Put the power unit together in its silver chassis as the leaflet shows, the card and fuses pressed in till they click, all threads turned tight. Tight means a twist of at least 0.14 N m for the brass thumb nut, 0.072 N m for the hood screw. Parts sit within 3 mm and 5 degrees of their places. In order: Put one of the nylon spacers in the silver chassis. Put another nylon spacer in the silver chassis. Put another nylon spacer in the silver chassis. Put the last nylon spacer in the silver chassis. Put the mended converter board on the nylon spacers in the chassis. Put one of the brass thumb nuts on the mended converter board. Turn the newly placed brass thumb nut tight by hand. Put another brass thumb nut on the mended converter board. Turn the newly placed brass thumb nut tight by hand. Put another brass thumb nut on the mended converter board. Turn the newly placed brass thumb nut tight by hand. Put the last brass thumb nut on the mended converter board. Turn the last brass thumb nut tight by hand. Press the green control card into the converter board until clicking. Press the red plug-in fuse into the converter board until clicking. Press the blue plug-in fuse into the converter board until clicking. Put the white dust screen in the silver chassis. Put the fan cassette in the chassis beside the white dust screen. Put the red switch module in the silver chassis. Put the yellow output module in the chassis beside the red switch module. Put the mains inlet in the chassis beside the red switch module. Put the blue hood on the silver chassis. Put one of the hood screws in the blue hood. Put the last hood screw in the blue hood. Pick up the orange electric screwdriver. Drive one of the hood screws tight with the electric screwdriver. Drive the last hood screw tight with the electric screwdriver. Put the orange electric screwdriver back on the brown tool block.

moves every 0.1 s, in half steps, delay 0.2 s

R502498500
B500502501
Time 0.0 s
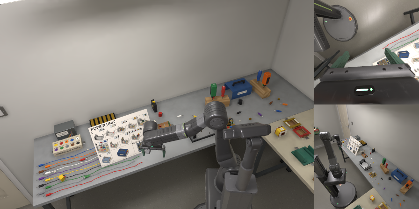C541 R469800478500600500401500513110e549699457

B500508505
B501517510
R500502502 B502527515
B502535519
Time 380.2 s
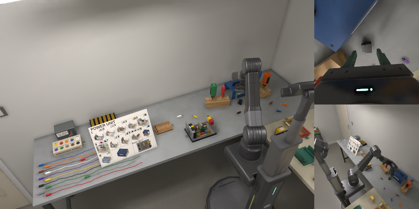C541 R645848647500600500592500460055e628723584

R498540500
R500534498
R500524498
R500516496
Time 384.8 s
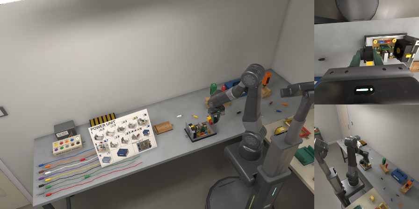C541 R577830571500600500406500465035e609697526

hold
hold
hold
R500500500
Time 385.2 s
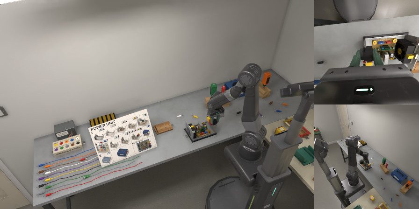C541 R577833570500600500406500467035e606698527

hold
hold
hold
hold
R502500500
R504500500
hold
R502500500
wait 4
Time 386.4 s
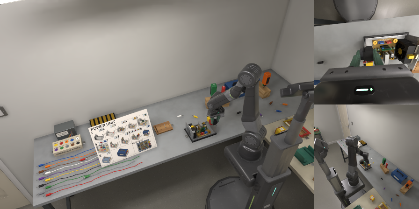C541 R577833571500600500406500467035e606698528

hold
R502502500502498500500
R502504500
R500504500502498500500
R500504500
R502504500
R502504500
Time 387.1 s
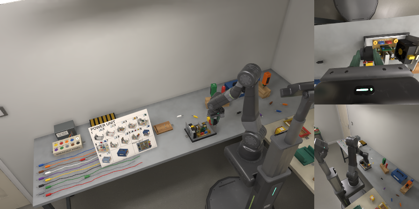C541 R577834571500600501406500466035e605698528

R502506500
R500508500
R500506500
hold
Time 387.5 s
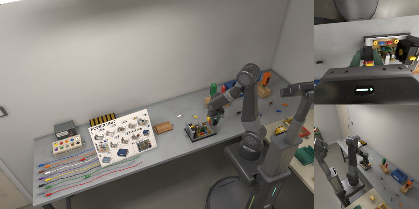C541 R577835571500600501406500465035e604698529

hold
hold
R502508500
R502518500
R502524500
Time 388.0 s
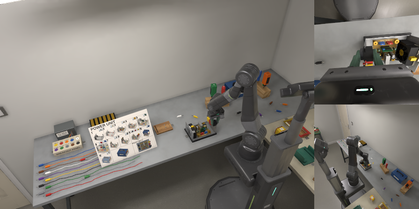C541 R577836571500600501406500465035e603699529

R500526498
R502522498
R502514500
R502508500
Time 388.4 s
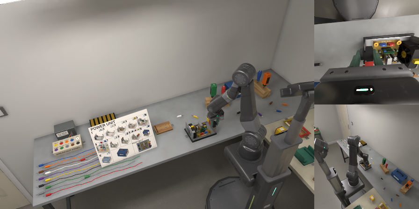C541 R577841571500600501406500465035e599701533

hold
hold
R500502498500500500510
hold
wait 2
